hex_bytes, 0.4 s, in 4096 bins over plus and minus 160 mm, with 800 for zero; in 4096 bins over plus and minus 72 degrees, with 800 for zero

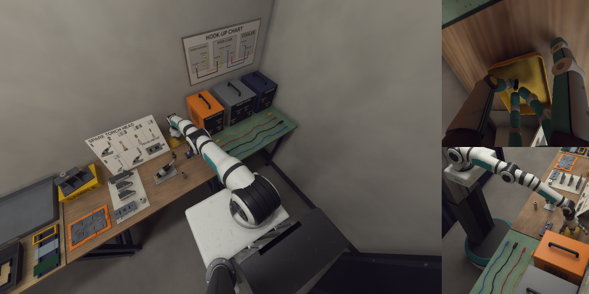R -344 966 744, -12 98 17, -59 6 -80, 13, tips 0 -17 146, 92 -30 144, 8 10 147, -8 11 146, -91 -29 145. Base. Camera 1006, 0 83 56, 100 0 0

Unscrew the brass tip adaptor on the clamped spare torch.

7C280662D8077DE866C428007B97FF8A47C878982E8488017C98478037557CB77E800800800
